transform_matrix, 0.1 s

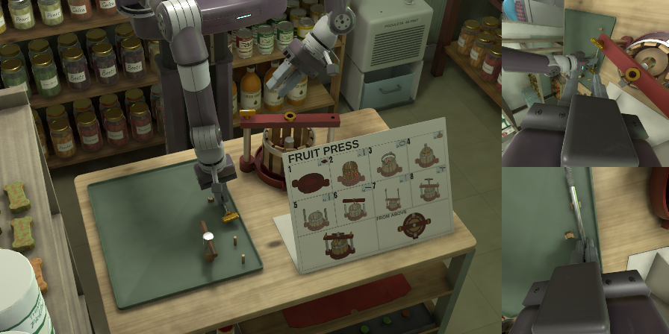R 505 -113 919, 0 15 -99, 1 99 15, 7. L 429 62 1174, 3 -71 -71, 1 71 -71, 28. Base. Camera 1646 -447 2173, -68 25 -69, 34 94 1
right matrix: -1.000 0.009 0.002 0.505 0.009 0.989 0.145 -0.113 0.000 0.145 -0.989 0.919; gripper: 0.007
left matrix: -0.999 0.008 0.032 0.429 -0.018 0.707 -0.707 0.062 -0.028 -0.707 -0.706 1.174; gripper: 0.028
base: 0.000 0.000 0.000

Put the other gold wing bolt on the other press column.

right matrix: -0.999 -0.035 0.000 0.503 -0.034 0.986 0.161 -0.111 -0.005 0.161 -0.987 0.952; gripper: 0.000
left matrix: -0.993 -0.115 0.033 0.429 -0.105 0.698 -0.709 0.062 0.059 -0.707 -0.705 1.174
